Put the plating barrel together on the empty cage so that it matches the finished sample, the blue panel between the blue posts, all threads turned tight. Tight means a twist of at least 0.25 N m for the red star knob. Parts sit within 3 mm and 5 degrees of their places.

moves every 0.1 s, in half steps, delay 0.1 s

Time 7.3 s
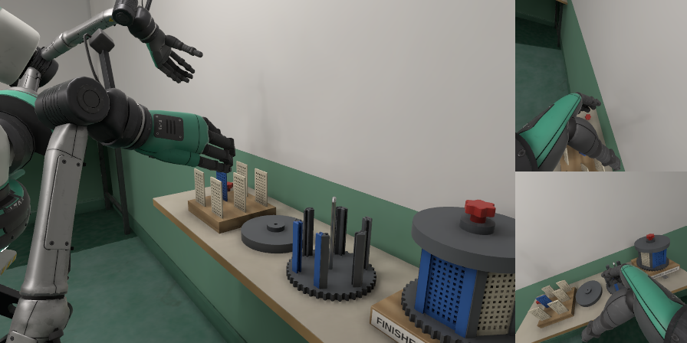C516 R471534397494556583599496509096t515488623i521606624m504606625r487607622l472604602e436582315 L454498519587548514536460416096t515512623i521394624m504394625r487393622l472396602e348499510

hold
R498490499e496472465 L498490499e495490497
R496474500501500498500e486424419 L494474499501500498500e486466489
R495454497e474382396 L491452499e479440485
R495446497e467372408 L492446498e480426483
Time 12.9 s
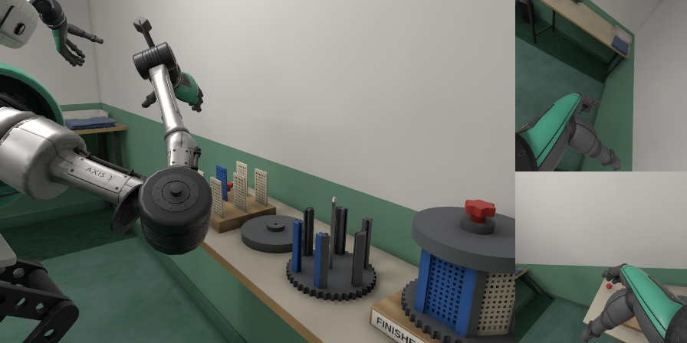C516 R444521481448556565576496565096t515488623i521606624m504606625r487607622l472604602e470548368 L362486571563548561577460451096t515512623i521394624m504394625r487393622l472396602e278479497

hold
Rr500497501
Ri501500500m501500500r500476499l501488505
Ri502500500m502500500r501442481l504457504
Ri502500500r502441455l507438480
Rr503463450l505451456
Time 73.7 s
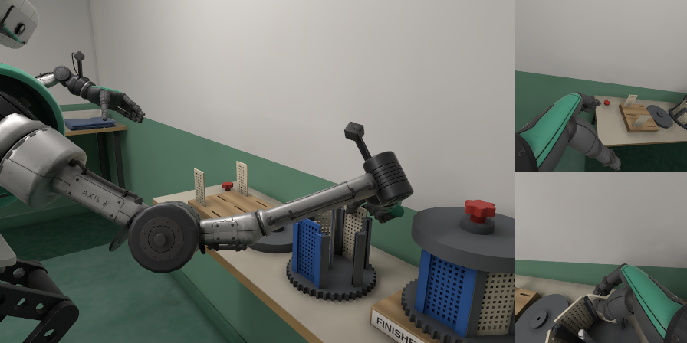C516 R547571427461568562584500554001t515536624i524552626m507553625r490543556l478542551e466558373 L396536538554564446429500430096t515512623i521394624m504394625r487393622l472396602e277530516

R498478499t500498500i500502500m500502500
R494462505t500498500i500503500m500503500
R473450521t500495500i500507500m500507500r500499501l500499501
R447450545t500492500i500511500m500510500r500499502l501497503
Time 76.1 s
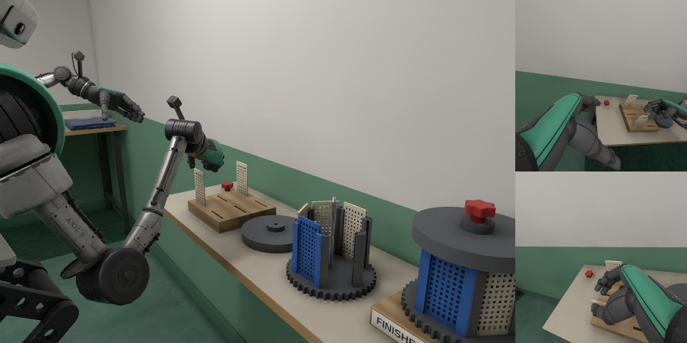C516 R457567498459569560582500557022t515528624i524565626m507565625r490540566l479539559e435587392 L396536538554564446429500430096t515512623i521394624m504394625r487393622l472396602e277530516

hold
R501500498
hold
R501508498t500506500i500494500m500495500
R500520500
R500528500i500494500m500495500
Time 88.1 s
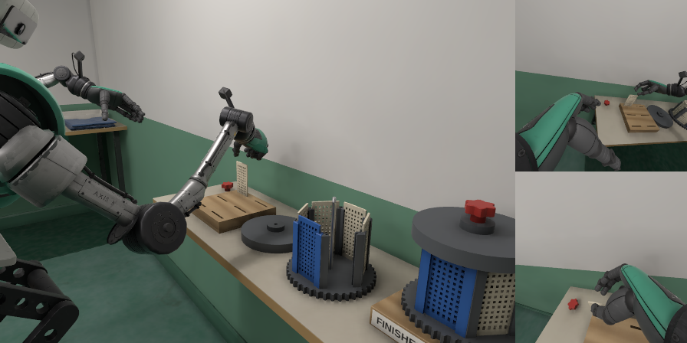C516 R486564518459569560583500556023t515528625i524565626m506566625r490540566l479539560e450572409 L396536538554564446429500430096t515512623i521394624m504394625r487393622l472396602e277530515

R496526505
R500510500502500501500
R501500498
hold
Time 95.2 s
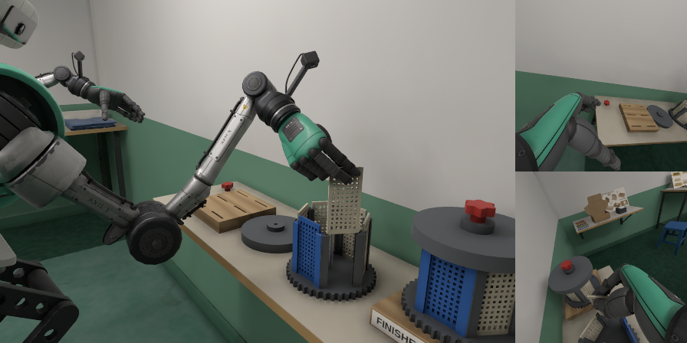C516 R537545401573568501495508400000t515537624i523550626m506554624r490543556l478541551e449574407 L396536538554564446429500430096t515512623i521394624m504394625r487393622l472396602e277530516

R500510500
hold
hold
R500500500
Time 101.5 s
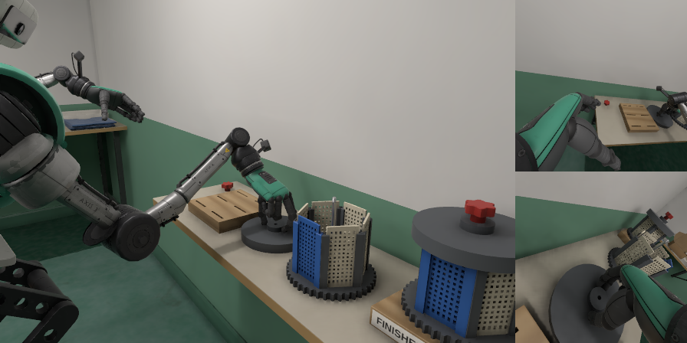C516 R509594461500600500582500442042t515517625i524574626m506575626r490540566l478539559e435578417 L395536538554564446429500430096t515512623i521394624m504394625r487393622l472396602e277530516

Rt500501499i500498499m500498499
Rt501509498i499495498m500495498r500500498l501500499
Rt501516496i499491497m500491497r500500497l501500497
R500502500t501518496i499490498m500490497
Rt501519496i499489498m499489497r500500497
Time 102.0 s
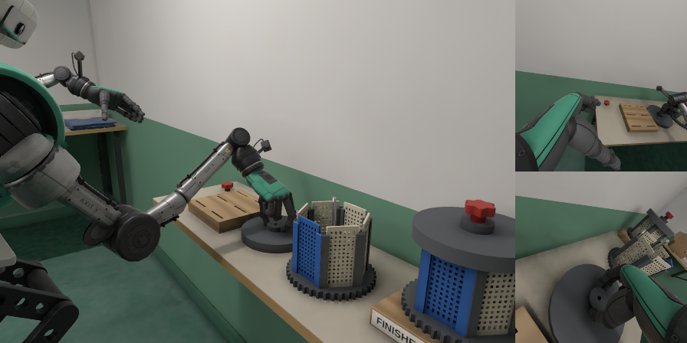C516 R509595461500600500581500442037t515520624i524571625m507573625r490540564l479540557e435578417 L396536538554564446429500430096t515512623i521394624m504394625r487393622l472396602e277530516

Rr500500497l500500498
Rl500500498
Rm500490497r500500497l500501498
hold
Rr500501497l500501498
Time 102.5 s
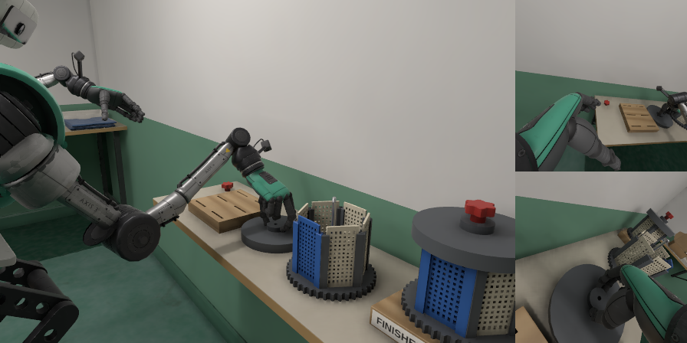C516 R509595461500600500581500442036t515520624i524571625m506572625r491540559l479541553e435578417 L396536538554564446429500430096t515512623i521394624m504394625r487393622l472396602e277530516

hold
hold
R500484500r499501499l500501498
R498464499
R500434500
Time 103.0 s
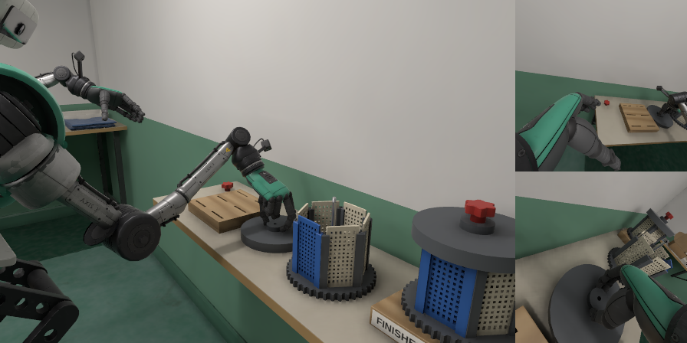C516 R509591461500600500582500442036t515520624i524570625m506572625r490542557l478542551e435578418 L396536538554564446429500430096t515512623i521394624m504394625r487393622l472396602e277531516

R499412498r500501499
R502398494500498500500e520466531
R506396487e506462543
R514400475500494500500e502462544
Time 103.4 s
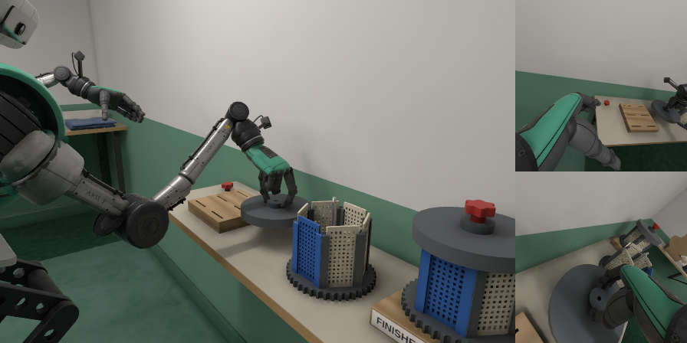C516 R510572459500600500582500443036t515520624i524570625m506572625r490542556l478542551e438572423 L396536538554564446429500430096t515512623i521394624m504394625r487393622l472396602e277531516

R520404460500492500500e509464532
R529416444500488500500e524472509
R537426432500484500500e536478492
R545442419498482499500e541486473
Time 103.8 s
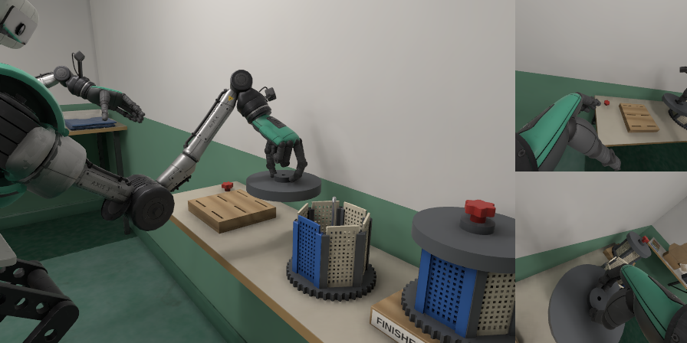C516 R516557450500600500586500450036t515520624i524570625m506572625r490542556l478542551e442566427 L396536538554564446429500430096t515512623i521394624m504394625r487393622l472396602e277531516

R547454412498480499500
R548464408500480500500
R549470406500480500500e545496447
R551474406501480498500e544494444
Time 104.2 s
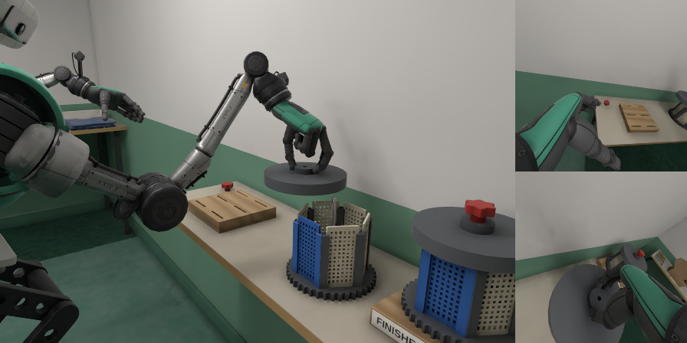C516 R526550432499600500593501462036t515520624i524570625m506572625r490542556l478542551e451564419 L396536538554564446429500430096t515512623i521394624m504394625r487393622l472396602e277530515

R549476412501480498500
R537494432501484498500
R522516452500490500500
R511532478
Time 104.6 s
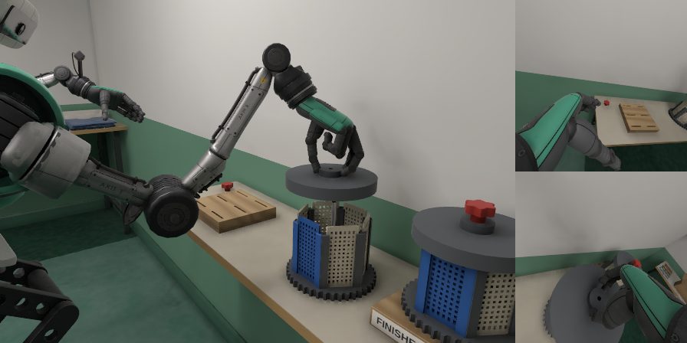C516 R534549418500600500596500473036t515520624i524570625m506572625r490542556l478542551e457563411 L396536537554564446429500430096t515512623i521394624m504394625r487393622l472396602e277530515

R505530491
R500518500
hold
hold
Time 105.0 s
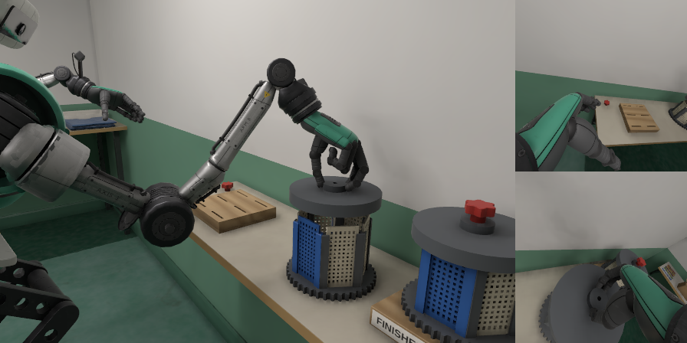C516 R535554417500600500596500473036t515520624i524570625m506572625r490542556l478542551e455566410 L396536538554564446429500430096t515512623i521394624m504394625r487393622l472396602e277530516

hold
hold
hold
R498496501
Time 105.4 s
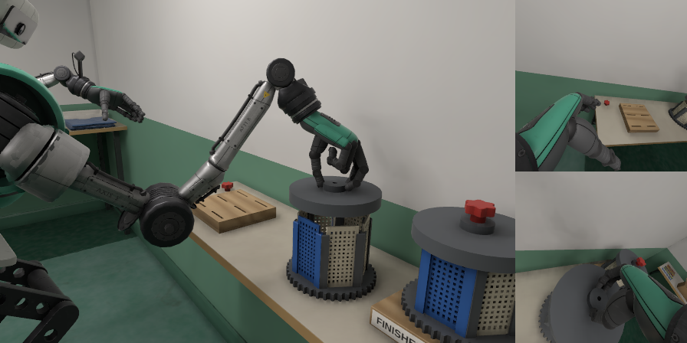C516 R535554417500600500596500473036t515520624i524570625m506572625r490542556l478542551e455566410 L396536538554564446429500430096t515512623i521394624m504394625r487393622l472396602e277530516

hold
hold
hold
R499496498
R501498496
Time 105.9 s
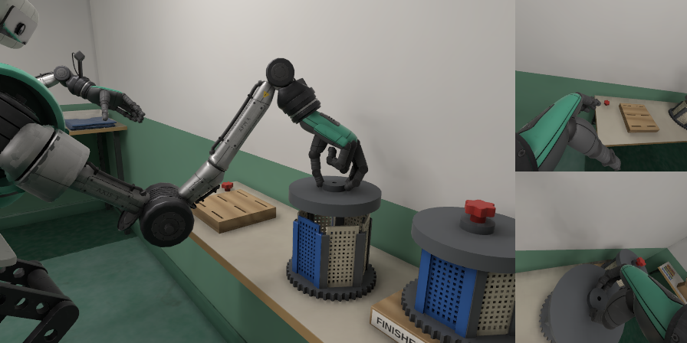C516 R535554417500600500596500473036t515520624i524570625m506572625r490542556l478542551e455566410 L396536538554564446429500430096t515512623i521394624m504394625r487393622l472396602e277530516

R501500496
R501506498
R498508499
R498508499
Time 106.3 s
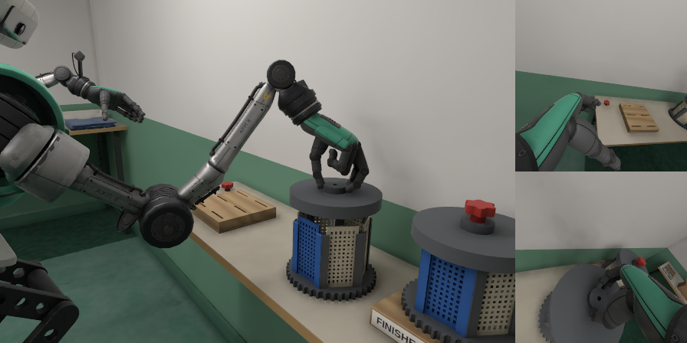C516 R535555417500600500596500473036t515520624i524570625m506572625r490542556l478542551e455567410 L396536538554564446429500430096t515512623i521394624m504394625r487393622l472396602e277530516

R498508499
R498510499
R500510500
R500508500
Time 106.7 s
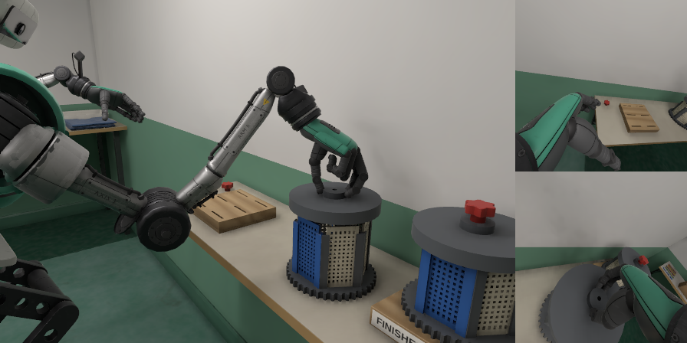C516 R535558417500600500596500473036t515520624i524570625m506572625r490542556l478542551e453568409 L396536538554564446429500430096t515512623i521394624m504394625r487393622l472396602e277530516

R500508500
R498510499
R500498500
hold
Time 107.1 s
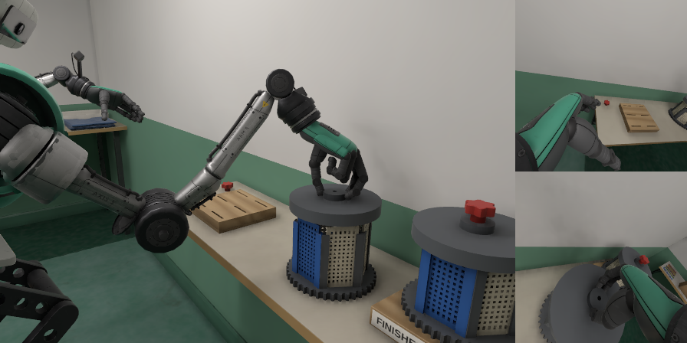C516 R535558417500600500596500473036t515520624i524570625m506572625r490542556l478542551e453569409 L395536538554564446429500430096t515512623i521394624m504394625r487393622l472396602e277530515

R500498500
Rt502520496i498490498r500501500
hold
hold
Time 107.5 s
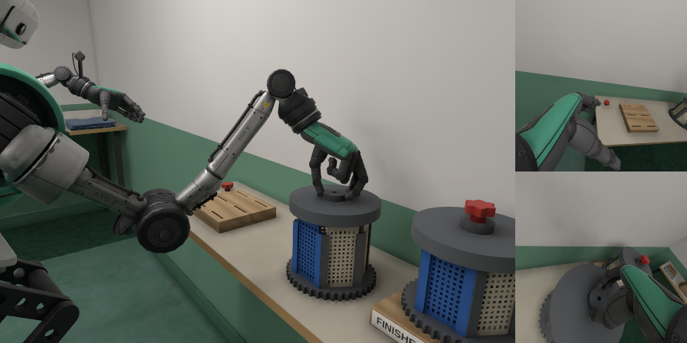C516 R535558417500600500596500473036t515520624i523571625m506572625r490543556l478542551e453569409 L396536538554564446429500430096t515512623i521394624m504394625r487393622l472396602e277530516

hold
hold
R498494499502498499500
R498496499
R498502499
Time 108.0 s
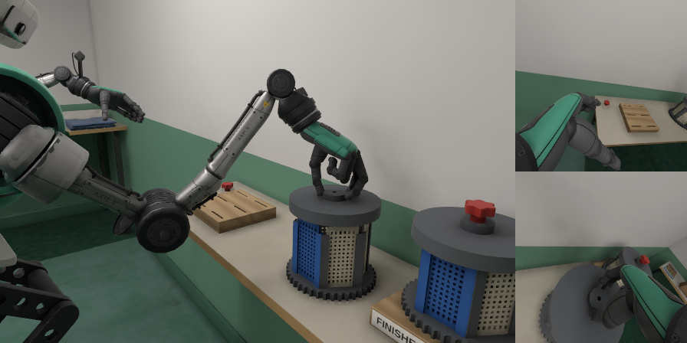C516 R535558417500600501596500474036t516520624i523571626m506572625r490543556l478542551e453569409 L396536538554564446429500430096t515512623i521394624m504394625r487393622l472396602e277530516

R500508500
R500510500
R500508500
R498508499
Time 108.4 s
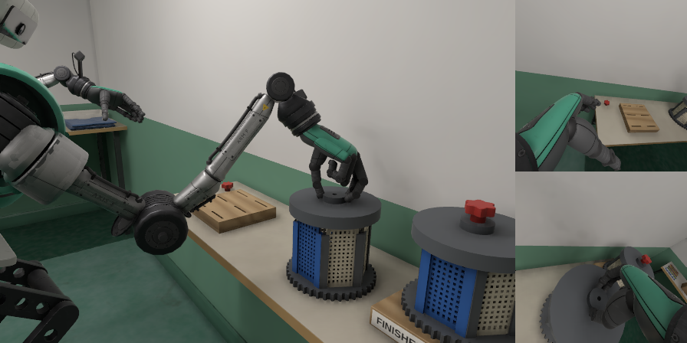C516 R535560417500600501597500474036t516520624i523571626m506572625r490543556l478542551e452570409 L396536538554564446429500430096t515512623i521394624m504394625r487393622l472396602e277530516

R498508499
R498508499
R500508500
R500508500
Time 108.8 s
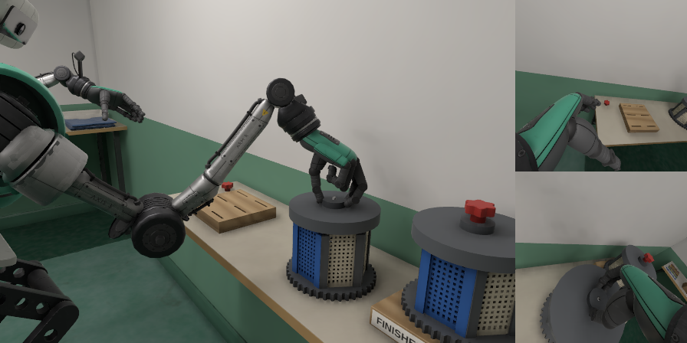C516 R535562417500600501597500474036t516520624i523571626m506572625r490543556l478542551e451571409 L396536538554564446429500430096t515512623i521394624m504394625r487393622l472396602e277530516

R498506499
R498500499
Rt500520496m500491498
hold
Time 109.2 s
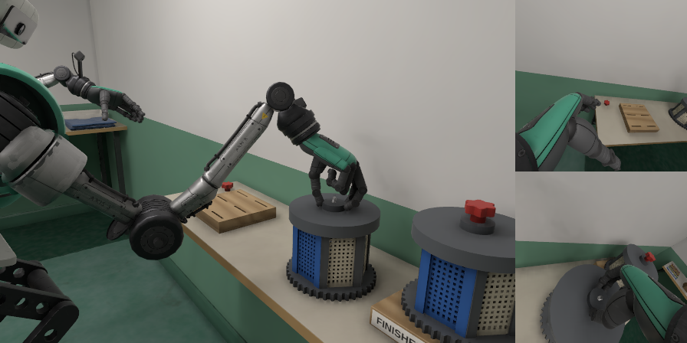C516 R535563417500600501597500474036t515520624i523571626m506572625r490543556l478542551e451572409 L396536538554564446429500430096t515512623i521394624m504394625r487393622l472396602e277530516

hold
R500500500t500513497i499493498m500494498
Rt500503500i500498500m500499500
R500498500t500499500i500501500m500501500
R500494500t500499500i500502500m500502500
R498478499t500499500i500502500m500502500
R498456499t500498500i500502500m500502500
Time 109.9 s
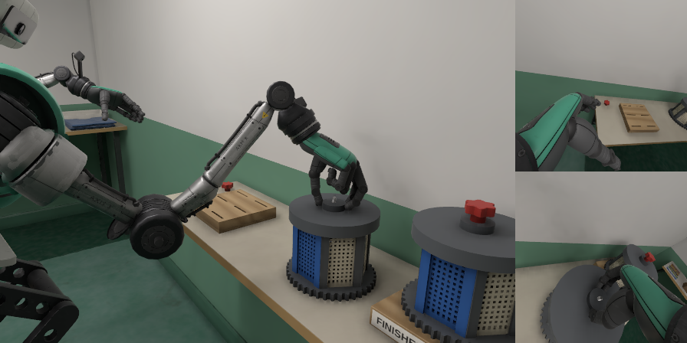C516 R535562417500600501597500474041t515518625i523573626m506574626r490543556l478542551e451571409 L396536538554564446429500430096t515512623i521394624m504394625r487393622l472396602e277530516

R498434499t500494500i500507500m500506500r500499502l500499501
R500420500t500489500i500512500m500511500r500500504l501497503
R500412500i500512500m500511500r500499504l500499504
R498414499l500499503
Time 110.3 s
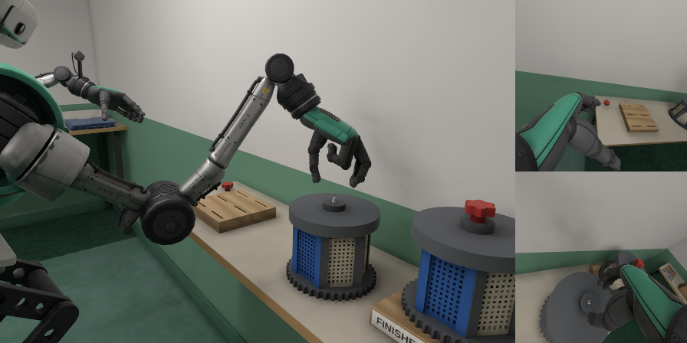C516 R535545417500600501597500474063t515508625i523586626m506585626r490542560l478540554e458562411 L396536538554564446429500430096t515512623i521394624m504394625r487393622l472396602e277530516

R499424498r500497504l500501504e526448518
R500440500r500498504l501499504e515454525
R500466500r500499505l501499504e506470521
Rr500500502
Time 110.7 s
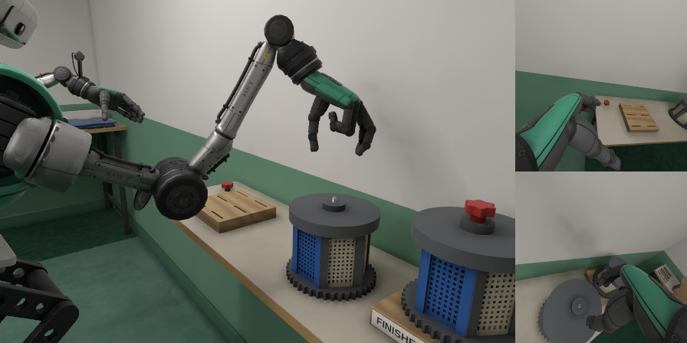C516 R535535417500600501597500474066t515506625i523587626m506587626r490540564l479539558e461553415 L396536538554564446429500430096t515512623i521394624m504394625r487393622l472396602e277530516

Rr500500502
hold
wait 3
B501495498
B501486493
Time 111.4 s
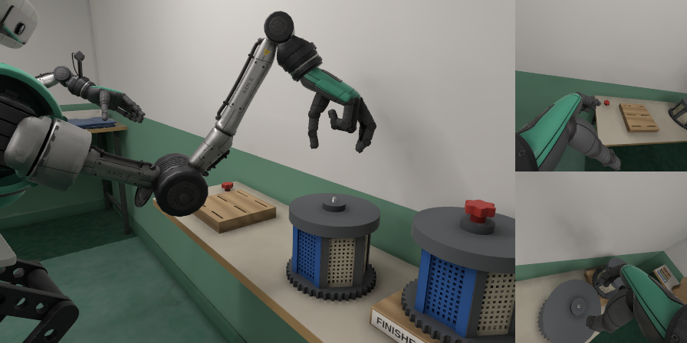C516 R535535417500600501597500474066t515506625i523587626m506587626r490540566l479539559e462553414 L396536538554564446429500430096t515512623i521394624m504394625r487393622l472396602e277530515

R503500497 B502475488
B503466483
B504456478
B504448474
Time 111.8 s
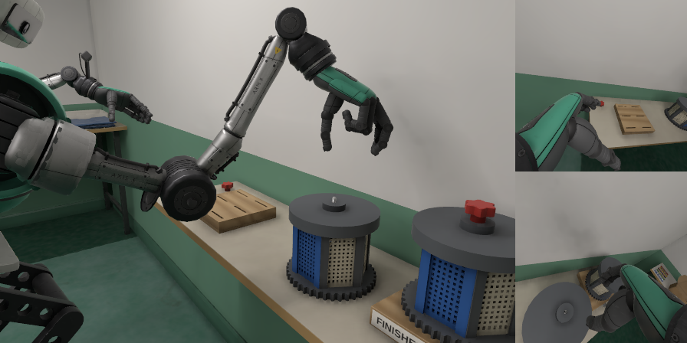C516 R543535403501600501595500470066t515506625i523587626m506587626r490540566l479539559e471553401 L408536529552564444426500432096t515512623i521394624m504394625r487393622l472396602e292530510

B505441471
B505435468
B505430465
B505427463
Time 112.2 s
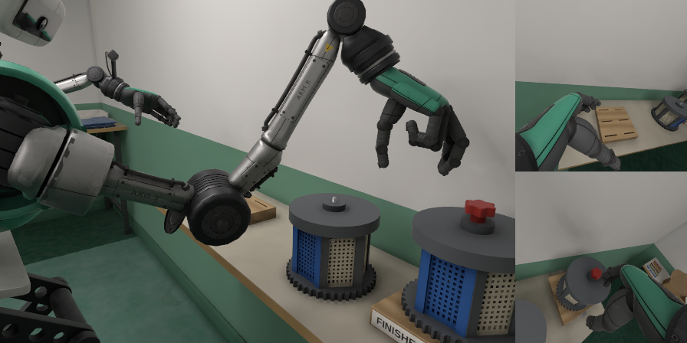C516 R560535372501600501593500462066t515506625i523587626m506587626r490540566l479539559e489553374 L436536508547564440421500439096t515512623i521394624m504394625r487393622l472396602e319530498

B506426463
B506426463
B505429464
B505432466
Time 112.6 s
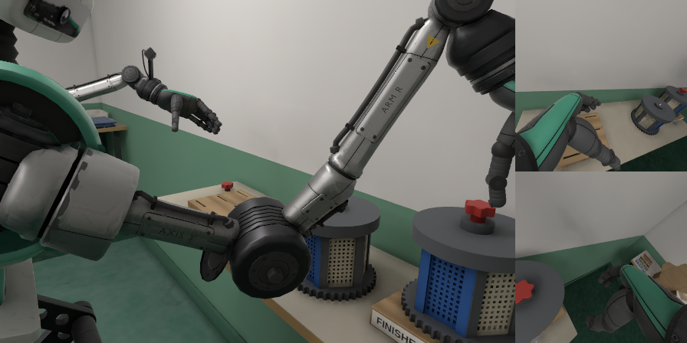C516 R577535330501600501588500453066t515506625i523587626m506587626r490540566l479539559e506553340 L468536479540564435415500447096t515512623i521394624m504394625r487393622l472396602e350530481

B505437469
B505442472
B504450475
B504459479
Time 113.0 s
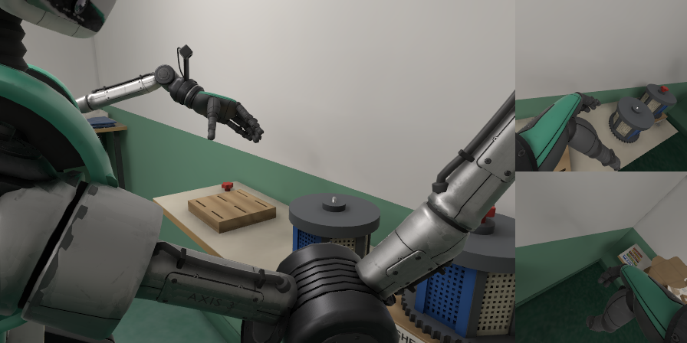C516 R587535294501600501584500446066t515506625i523587626m506587626r490540566l479539559e517553312 L491536452535565432411500455096t515512623i521394624m504394625r487393622l472396602e374530466

B503469484
B502479490
B501490495
hold
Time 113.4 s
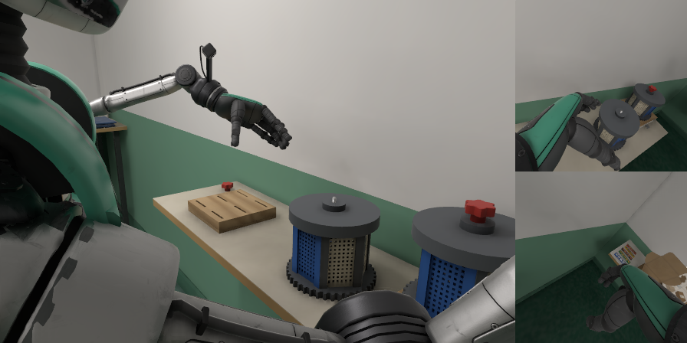C516 R591535277501600501582500443066t515506625i523587626m506587626r490540566l479539559e521553301 L502536438532565431409500458096t515512623i521394624m504394625r487393622l472396602e383530459

R496496506
hold
hold
hold
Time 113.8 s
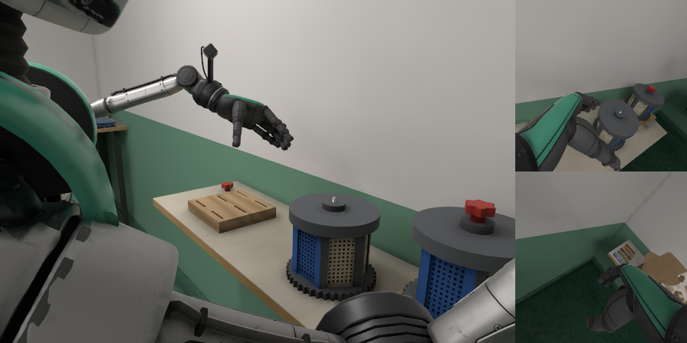C516 R591535278501600501582500442066t515506625i523587626m506587626r490540566l479539559e521553301 L501536439532564430409500458096t515512623i521394624m504394625r487393622l472396602e383530459

hold
hold
hold
E512501
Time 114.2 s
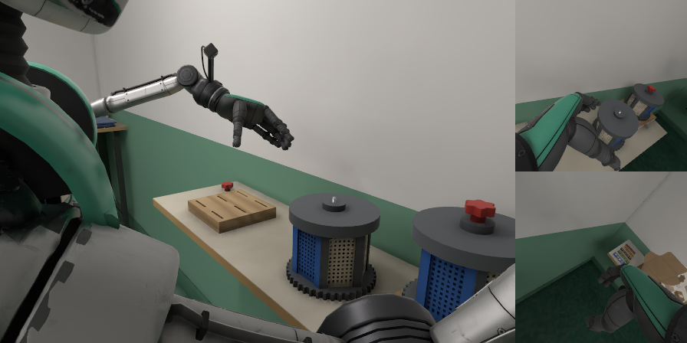C516 R591535278501600501582500442066t515506625i523587626m506587626r490540566l479539559e521553301 L502536439532564431409500458096t515512623i521394624m504394625r487393622l472396602e383530459

E538503
E573506
E607508
E632510
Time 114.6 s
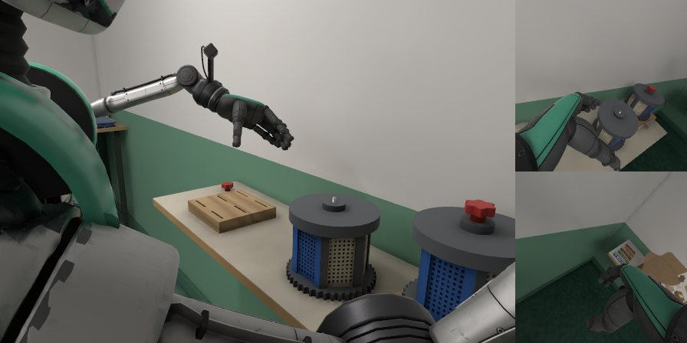C516 R591535278501600501582500442066t515506625i523587626m506587626r490540566l479539559e521553301 L502536439532564431409500458096t515512623i521394624m504394625r487393622l472396602e383530459

E643511
E638511
E618509
E585506
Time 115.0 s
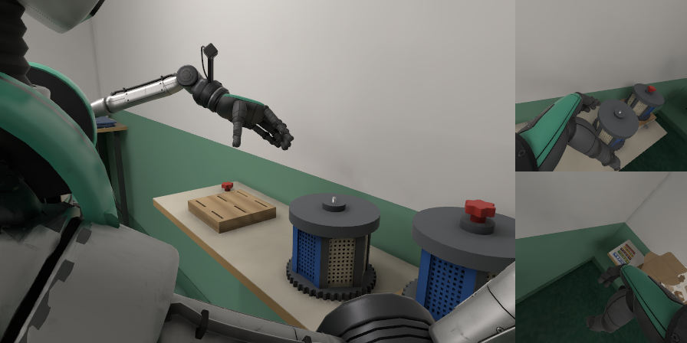C516 R591535278501600501582500442066t515506625i523587626m506587626r490540566l479539559e521553301 L502536439532564431409500458096t515512623i521394624m504394625r487393622l472396602e383530459

hold
hold
hold
hold
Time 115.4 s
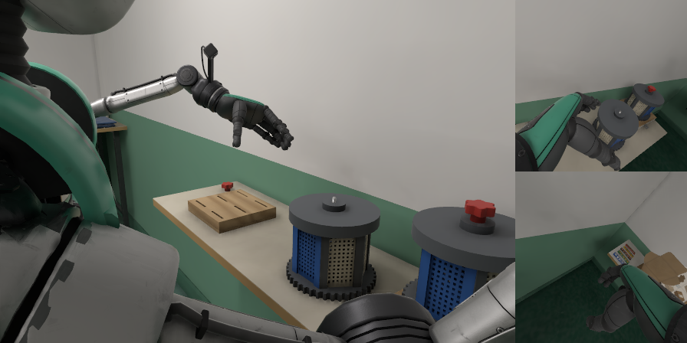C516 R591535278501600501582500442066t515506625i523587626m506587626r490540566l479539559e521553301 L502536439532564431409500458096t515512623i521394624m504394625r487393622l472396602e383530459

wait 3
Lm500501500
Li498500500m500512501r500507501l500501501
Li496500500m500543488r500533498l501518507
Li495500500m501558464r502561474l505549500
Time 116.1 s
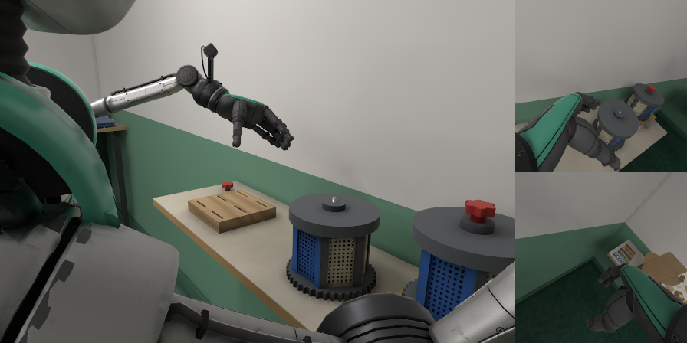C516 R591535278501600501582500442066t515506625i523587626m506587626r490540566l479539559e521553301 L502536439532564431409500458096t515512623i520394624m504402626r488398622l472397603e383530459

Lm502543455r502554453l507562474
Li498500500m502519466r504530452l505543454
Lr502505472l503515460
Lm500502493r500501489l500499482
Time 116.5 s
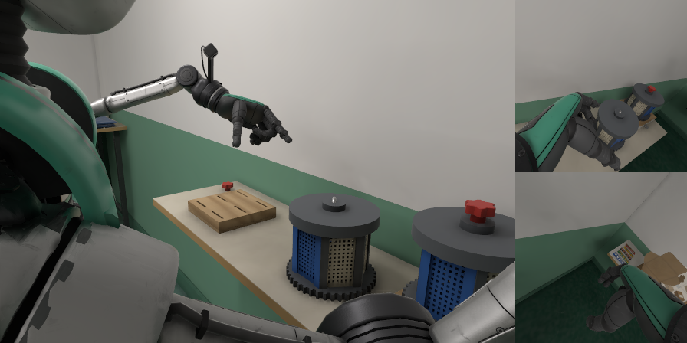C516 R591535278501600501582500442066t515506625i523587626m506587626r490540566l479539559e521553301 L502536439532564431409500458072t515512623i516395624m506456580r490460574l478462571e382530459

Lm500500495r500500495l501499494
R492500512500496497500t500498500i500502500m500502500 L496500508501500502500t500495501i500505501m500500497l501500497
R477504539502488493500 L493504526505498503500t500490502i500510502
R462508567504480489500 L486514553511494507500t500488501i500512501
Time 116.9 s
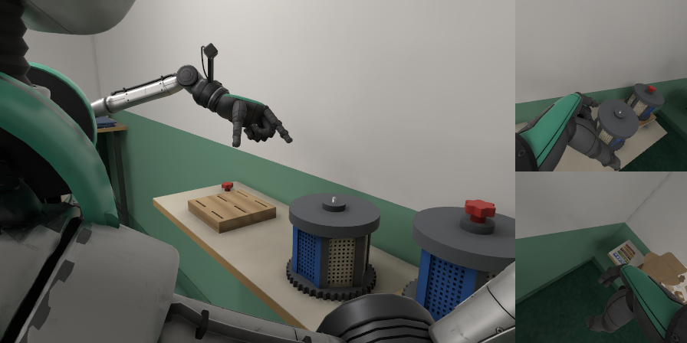C516 R590535279502600501583499444067t515506625i523588626m506588626r490540566l479539559e520555303 L501536440532565431409500458067t515509624i515398625m506456574r490460566l479461560e382531459

R449510590506474485500 L479528582516490510500t500487500i500513500
R442510601506472485500 L474540601518488513500t500490500i500511500
R440512605507470484500 L471548611521488516500t500489500i500512500
R439512603507470484500e448548537 L470550612522488518500t500495500i500505500
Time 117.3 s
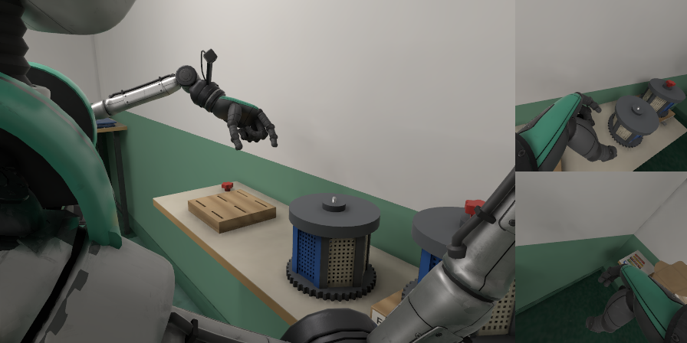C516 R580537297512599506591492459069t515505625i523589626m506589626r490540566l479539559e511565312 L497542457531574440413498452044t515494625i516414625m506456574r490460566l479461560e381534458

R439512603507470484500e448550519 L470550612522488518500t500496500i500505500
R441512602507470484500e455550495 L471550614524488517500t500497500
R442514603507468484500e458548480 L471550614524488517500
R442514603506468485500e460544473 L471550614524486517500t500497500
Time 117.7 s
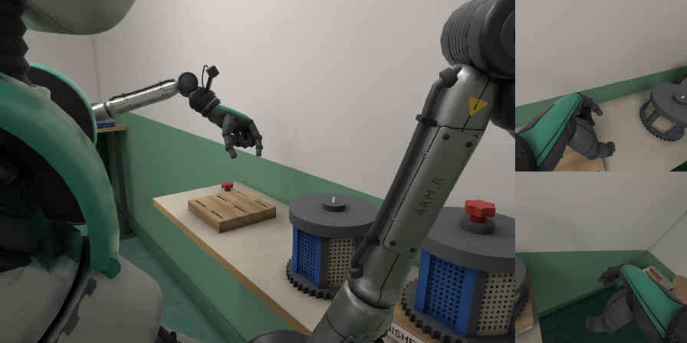C516 R568539318522596514596481477069t515505625i523589626m506589626r490540566l479539559e501575312 L490553480526585455417495444035t515488625i516420626m506456574r490460566l479461560e382532458

R442512603507468484500e464538465 L471550614524486517500t500496499i500506499m500500499r500500499
R442512603507468484500e473532450 L469552615524486517500t499500500i499500500m500500499r500499500
R442514603507468484500e482526440 L469552615524488517500t500499500m500499500r500499500
R442514603507468484500e493516437 L472550615524486517500m500500501r500500501
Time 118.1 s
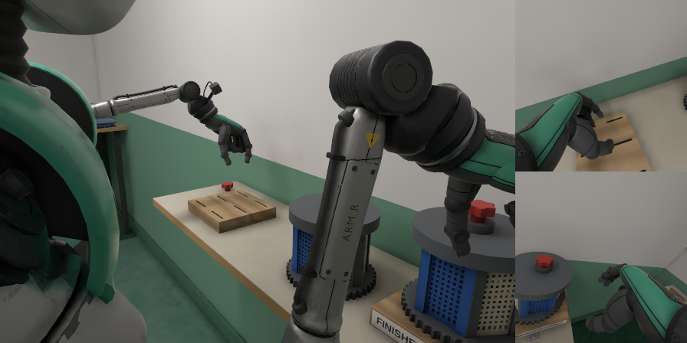C516 R556541339529593523596471497069t515505625i523589626m506589626r490540566l479539559e496582303 L484564504519594470424495436031t515486624i515423625m506456574r490460566l479461560e384526460

R442514603509468485500e501508435 L472550615524486517500i500499500
R442514603509468485500e504502448 L471550616525486516500
R442516603507468484500e493506475 L471550616525486516500
R442516603507468484500e482512497 L471550614525488516500
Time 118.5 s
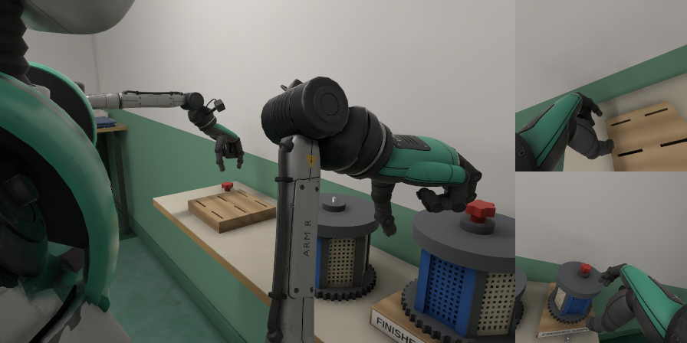C516 R543544362534587536589458518069t515505625i523589626m506589626r490540566l479539559e496583294 L476575530508599487431497428032t515485624i515421625m506456575r490460567l479461560e393515463

R443514605509468482500e478514508 L476550607523488515500
R449516595511466481500e477514493 L482550586519490511500
R458526578510458477500 L492548550512494506500
R472532554511452473500 L498536522
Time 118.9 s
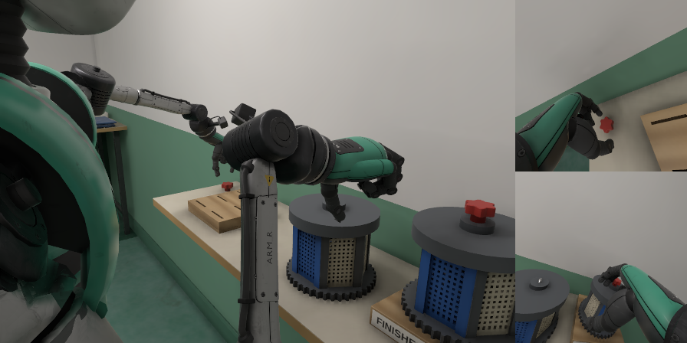C516 R533547380535581547579448532069t515505625i523589626m506589626r490540566l479539559e491586292 L472585546501600498436499423032t515485624i515421625m506456575r490460567l479461560e407514464

R483538529512448470500 L501518504
R492540512513446469500
R498542501513444469500
R503544497512444470500
